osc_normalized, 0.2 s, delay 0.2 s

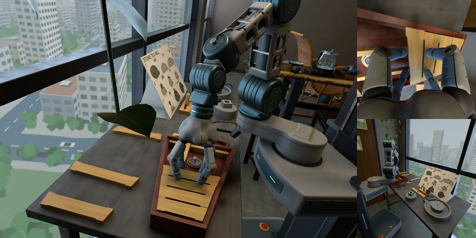R 428 98 70, 8 26 -96, 88 44 19, 67, tips 0 -43 158, 43 0 157, 0 43 158, -43 0 158. Base. Camera 540 571 482, -11 -88 -46, -99 8 10

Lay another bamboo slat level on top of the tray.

[0.009, 0.006, 0.082, -0.081, 0.025, 0.001, 0.14, 0.000, -0.004, -0.007, 0.000, 0.000, 0.000, 0.000, 0.007, 0.000, -0.006, 0.000, -0.001, 0.000, 0.000, 0.000]
